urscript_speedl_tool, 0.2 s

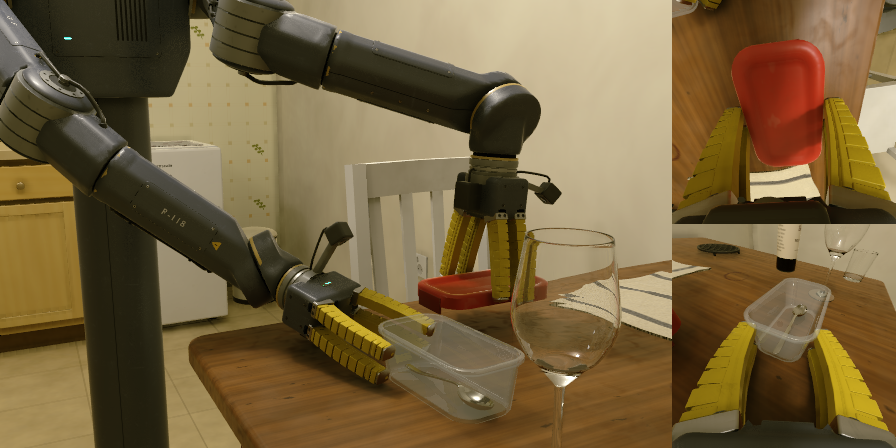R 78 280 693, 75 25 -61, -63 0 -78, 69. L 196 254 856, -7 100 -3, -42 0 91, 93. Camera 308, 0 19 98, 100 1 0

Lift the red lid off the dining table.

speedl(in_tool([-0.001, -0.013, -0.003, 0.04, 0.00, -0.01]), a=5) # right
rq_move(99) # right
speedl(in_tool([0.002, 0.002, -0.024, 0.00, 0.00, 0.00]), a=5) # left
rq_move(63) # left
